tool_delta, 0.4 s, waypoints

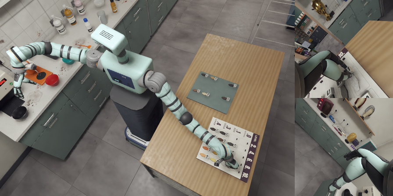R -765 784 551, 0 100 0, -48 0 -88, 81, tips 13 -10 103, 18 89 104, 3 90 105. L 373 1280 203, -6 100 1, -88 -6 48, 7, tips 12 -25 105, 13 -50 106, 6 -38 53. Base. Camera 2213, -10 86 50, 99 12 0

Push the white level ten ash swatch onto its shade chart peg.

R500499500500500500500 L499497514500500497493t501486496i503515494m500500500 B500500500
